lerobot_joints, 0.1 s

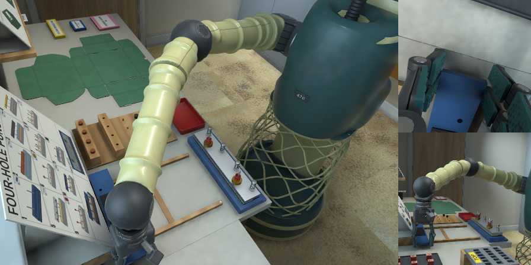R joints 105 3 56 49 -56 -77 -38, 976 39 29, 1 0 -100, 97 -26 1, 55. Torso joints 442. Base. Camera 1132 301 756, -55 -45 -70, -70 71 11
{"j1.pos": 105.4, "j2.pos": 3.1, "j3.pos": 55.7, "j4.pos": 48.7, "j5.pos": -55.9, "j6.pos": -76.8, "j7.pos": -38.2, "grip.pos": 50, "t1.pos": 441.7, "forward.pos": 0.0, "left.pos": 0.0, "turn_left.pos": 0.0}

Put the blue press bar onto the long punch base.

{"j1.pos": 105.6, "j2.pos": 3.2, "j3.pos": 55.7, "j4.pos": 49.2, "j5.pos": -55.9, "j6.pos": -76.7, "j7.pos": -37.9, "grip.pos": 38, "t1.pos": 441.7, "forward.pos": -0.1, "left.pos": 0.1, "turn_left.pos": 0.0}
